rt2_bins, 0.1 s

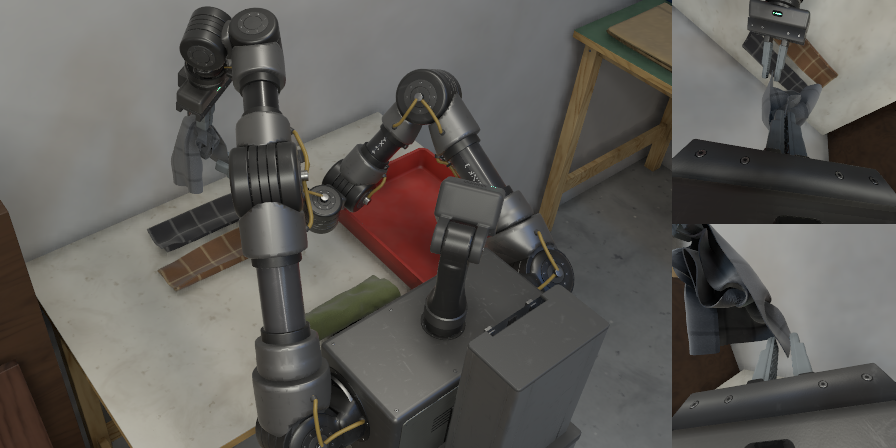R 606 45 194, 86 47 21, 48 -87 0, 18. L 568 102 341, 30 -7 -95, -43 88 -20, 3. Base. Camera -474 658 1212, 56 -46 -69, -61 -79 3

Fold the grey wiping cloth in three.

0 128 128 128 128 128 128 213 128 128 128 128 128 128 245 128 128 128
